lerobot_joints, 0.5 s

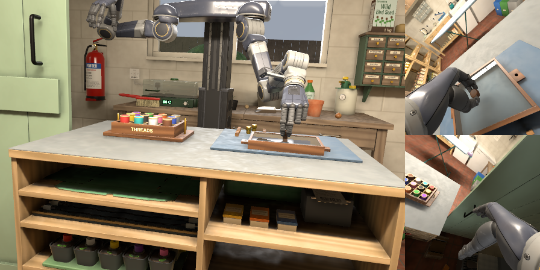R joints 79 94 -47 113 89 -97 34, 405 -310 1280, 0 0 -100, 100 0 0, 96, tips 15 -12 123, 21 106 124, 4 106 125, -13 107 122, -28 104 102. L joints 47 38 -22 71 24 -71 -16, 567 459 956, 0 0 -100, -99 -16 0, 16, tips 15 -30 124, 23 -61 126, 6 -61 125, -10 -40 61, -21 -39 55. Torso joints 687. Base. Camera 1576 576 1115, -92 -35 -18, -36 93 5
{"right_j1.pos": 78.9, "right_j2.pos": 93.9, "right_j3.pos": -47.0, "right_j4.pos": 112.8, "right_j5.pos": 89.4, "right_j6.pos": -97.5, "right_j7.pos": 33.9, "right_grip.pos": 100, "right_thumb_x.pos": 15.0, "right_thumb_y.pos": -12.1, "right_thumb_z.pos": 123.1, "right_index_x.pos": 21.1, "right_index_y.pos": 105.7, "right_index_z.pos": 124.2, "right_middle_x.pos": 4.0, "right_middle_y.pos": 106.3, "right_middle_z.pos": 125.3, "right_ring_x.pos": -12.5, "right_ring_y.pos": 106.7, "right_ring_z.pos": 121.6, "right_little_x.pos": -28.1, "right_little_y.pos": 104.4, "right_little_z.pos": 102.2, "left_j1.pos": 46.8, "left_j2.pos": 38.4, "left_j3.pos": -22.0, "left_j4.pos": 70.6, "left_j5.pos": 24.3, "left_j6.pos": -70.8, "left_j7.pos": -16.0, "left_grip.pos": 17, "left_thumb_x.pos": 15.4, "left_thumb_y.pos": -30.1, "left_thumb_z.pos": 123.9, "left_index_x.pos": 23.4, "left_index_y.pos": -61.0, "left_index_z.pos": 125.6, "left_middle_x.pos": 5.8, "left_middle_y.pos": -61.0, "left_middle_z.pos": 125.2, "left_ring_x.pos": -9.6, "left_ring_y.pos": -40.2, "left_ring_z.pos": 60.8, "left_little_x.pos": -20.5, "left_little_y.pos": -39.2, "left_little_z.pos": 55.1, "t1.pos": 686.6, "forward.pos": 0.0, "left.pos": 0.0, "turn_left.pos": 0.0}

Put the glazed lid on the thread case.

{"right_j1.pos": 79.0, "right_j2.pos": 93.8, "right_j3.pos": -47.1, "right_j4.pos": 113.0, "right_j5.pos": 89.3, "right_j6.pos": -97.4, "right_j7.pos": 33.9, "right_grip.pos": 100, "right_thumb_x.pos": 14.9, "right_thumb_y.pos": -12.0, "right_thumb_z.pos": 123.1, "right_index_x.pos": 21.1, "right_index_y.pos": 105.6, "right_index_z.pos": 124.3, "right_middle_x.pos": 3.9, "right_middle_y.pos": 106.3, "right_middle_z.pos": 125.3, "right_ring_x.pos": -12.6, "right_ring_y.pos": 106.7, "right_ring_z.pos": 121.6, "right_little_x.pos": -28.1, "right_little_y.pos": 104.3, "right_little_z.pos": 102.2, "left_j1.pos": 47.7, "left_j2.pos": 43.0, "left_j3.pos": -23.1, "left_j4.pos": 74.9, "left_j5.pos": 25.7, "left_j6.pos": -78.4, "left_j7.pos": -12.6, "left_grip.pos": 1, "left_thumb_x.pos": 16.4, "left_thumb_y.pos": -43.0, "left_thumb_z.pos": 120.0, "left_index_x.pos": 22.4, "left_index_y.pos": -55.0, "left_index_z.pos": 122.6, "left_middle_x.pos": 6.2, "left_middle_y.pos": -55.3, "left_middle_z.pos": 122.4, "left_ring_x.pos": -9.5, "left_ring_y.pos": -41.1, "left_ring_z.pos": 57.1, "left_little_x.pos": -21.0, "left_little_y.pos": -40.3, "left_little_z.pos": 51.9, "t1.pos": 687.3, "forward.pos": 0.2, "left.pos": 0.2, "turn_left.pos": 0.0}
